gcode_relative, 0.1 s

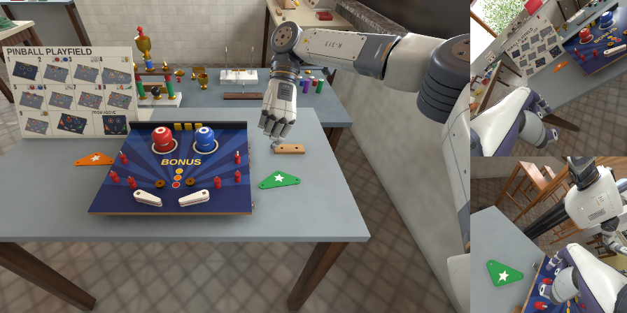R 548 -210 960, 4 22 -97, -97 24 2, 15, tips 15 25 124, 15 68 125, 7 44 74, -10 41 66, -22 39 60. L 379 443 1007, 0 0 -100, -99 10 0, 18, tips 15 -24 124, 15 -70 125, 6 -44 74, -10 -40 66, -21 -39 59. Base. Head -13 44. Camera 130 -18 1332, 70 -16 -70, -22 -98 0

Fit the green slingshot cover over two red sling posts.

T1 G91 G1 X-1.0 Y-9.0 Z4.1 A-2.9 B0.4 C0.1 S15.2
T2 G91 G1 X0.0 Y0.0 Z0.0 A0.0 B0.0 C0.0 S17.9
